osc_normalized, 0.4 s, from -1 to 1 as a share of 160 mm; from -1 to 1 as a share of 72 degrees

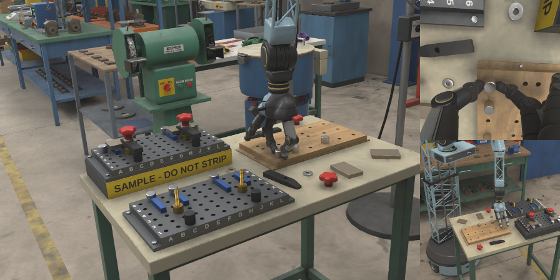R 651 51 43, 0 0 -100, 93 -37 1, 20, tips 0 -23 175, 30 120 161, 0 20 177, -30 119 162. Camera -29 1169 570, 60 -72 -35, -78 -63 -6

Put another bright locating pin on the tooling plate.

[0.003, 0.006, 0.157, 0.000, 0.000, 0.004, 0.94, 0.000, 0.007, -0.002, 0.000, -0.047, 0.032, 0.000, 0.000, 0.000, 0.000, -0.059, 0.041]
